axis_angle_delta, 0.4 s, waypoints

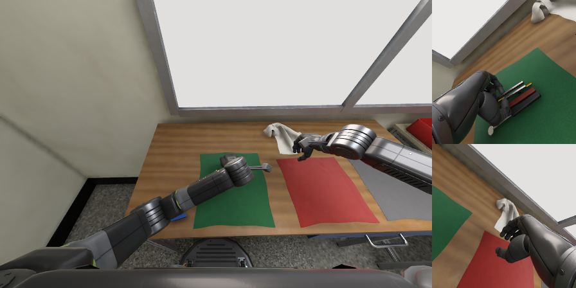R 425 -339 972, 0 1 -100, 100 -2 0, 26, tips 15 27 125, 21 67 125, 4 67 125, -13 67 122, -27 70 109. L 408 -76 872, 4 1 -100, -100 -9 -5, 4, tips 18 -33 106, 18 -60 108, 6 -45 63, -10 -42 56, -22 -42 51. Base. Head 0 49. Camera 73 -4 1444, 66 0 -76, 0 -100 0

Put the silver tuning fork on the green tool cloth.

right position: 0.0 0.0 0.0; thumb: 0.0 0.0 0.0; index: 0.0 0.0 0.0; middle: 0.0 0.0 0.0; ring: 0.0 0.0 0.0; little: 0.0 0.0 0.0
left position: -0.1 0.0 -1.0; rotation: -0.82 0.17 -0.55 0.2; gripper: 0.0; thumb: 0.0 -0.3 -0.2; index: 0.1 0.5 -0.2; middle: 0.0 0.0 0.0; ring: 0.0 0.0 0.0; little: 0.1 0.1 0.1
base: 0.0 0.0 0.0
